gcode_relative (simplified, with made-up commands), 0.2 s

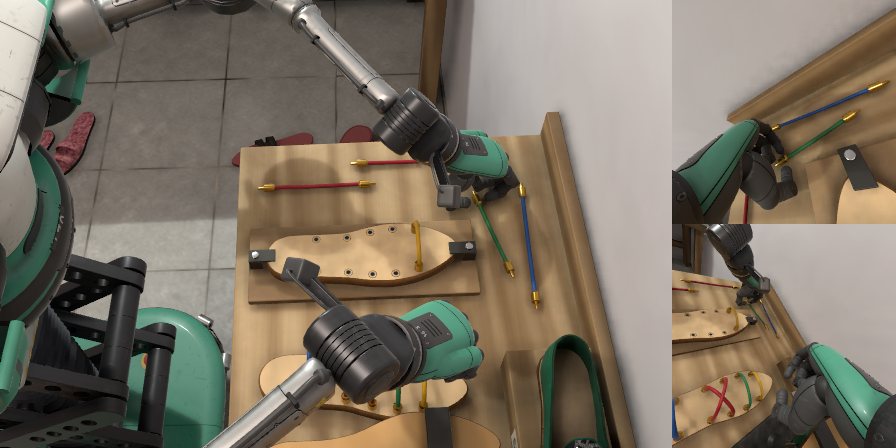R 578 -188 1014, 0 -1 -100, 80 60 -1, 8, tips 17 31 106, 18 63 107, 6 44 74, -10 40 66, -21 39 59. L 677 106 876, 1 -1 -100, -96 -27 0, 10, tips 18 -29 107, 18 -64 108, 6 -43 74, -10 -40 66, -21 -39 60. Base. Camera 511 -521 1813, -3 54 -84, 100 0 -3

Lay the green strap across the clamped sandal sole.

T2 G91 G1 X0.0 Y0.0 Z0.0 A0.0 B0.0 C0.0 S3.8
T2 M100 (index) 0.3 1.0 -0.1
